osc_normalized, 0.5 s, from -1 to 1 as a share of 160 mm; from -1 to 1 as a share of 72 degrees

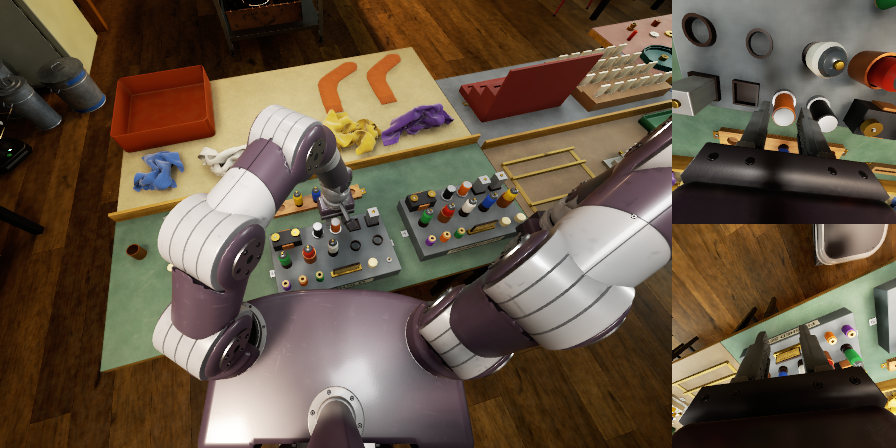R 269 -451 231, 1 -1 -100, -1 100 -1, 41. L 413 0 111, 1 0 -100, -27 96 0, 39. Base. Head 0 62. Camera 7 -2 866, 47 0 -88, 0 -100 0

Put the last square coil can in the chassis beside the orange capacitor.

[-0.002, 0.002, 0.001, 0.000, 0.000, 0.000, 0.13, 0.020, 0.285, 0.215, -0.002, 0.003, 0.026, -0.05, 0.000, 0.000, 0.000, 0.000, 0.000]
